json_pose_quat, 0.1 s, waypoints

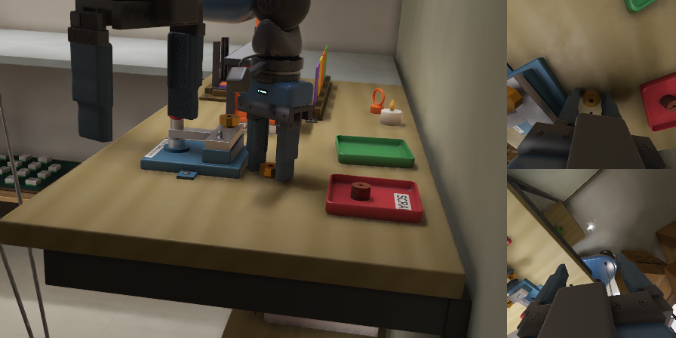R 570 -79 157, 0 0 -100, 0 -100 0, 94. L 493 256 15, 0 0 -100, 98 -18 0, 42. Camera 933 -463 280, -52 80 -31, 83 56 5
{"right": {"position": [0.570, -0.079, 0.157], "rotation": [0.000, 1.000, 0.000, 0.000], "gripper": 0.094}, "left": {"position": [0.493, 0.256, 0.015], "rotation": [0.001, -0.768, -0.641, 0.002], "gripper": 0.042}}

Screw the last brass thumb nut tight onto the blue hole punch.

{"right": {"position": [0.570, -0.079, 0.158]}, "left": {"position": [0.493, 0.256, 0.014], "rotation": [0.001, -0.772, -0.636, 0.001], "gripper": 0.026}}
